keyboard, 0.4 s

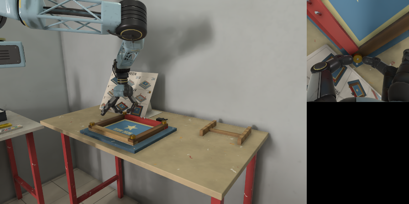R -181 384 1264, 0 100 -1, -98 0 -19, 23, tips 0 -25 158, 30 125 157, 0 21 160, -30 124 157. Camera 433, -1 25 97, 100 2 0

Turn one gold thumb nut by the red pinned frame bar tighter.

> x19 thumb 0 15 -9 index 0 -7 5 middle 0 -26 -18 ring 0 -7 6
